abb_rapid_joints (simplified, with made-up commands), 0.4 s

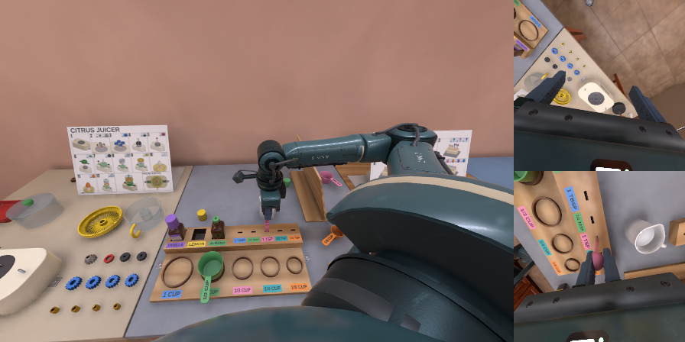R joints 72 75 -82 129 -99 86 0, 336 -297 136, -1 0 -100, 80 -60 -1, 15. L joints 126 60 -99 95 -69 111 -142, 420 332 401, -1 0 -100, 0 100 0, 110. Torso joints 483. Base. Head -40 38. Camera 96 -55 564, 61 -50 -61, -64 -77 0
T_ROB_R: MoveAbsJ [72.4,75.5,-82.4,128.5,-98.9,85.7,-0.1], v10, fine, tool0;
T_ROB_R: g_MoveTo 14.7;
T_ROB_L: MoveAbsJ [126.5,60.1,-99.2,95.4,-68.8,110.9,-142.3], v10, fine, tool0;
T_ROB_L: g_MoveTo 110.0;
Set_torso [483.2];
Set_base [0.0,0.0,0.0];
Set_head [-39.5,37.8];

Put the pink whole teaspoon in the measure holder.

T_ROB_R: MoveAbsJ [71.0,75.2,-83.1,128.1,-100.5,84.3,-0.2], v30, fine, tool0;
T_ROB_R: g_MoveTo 0.0;
Set_base [-0.1,0.0,0.0];
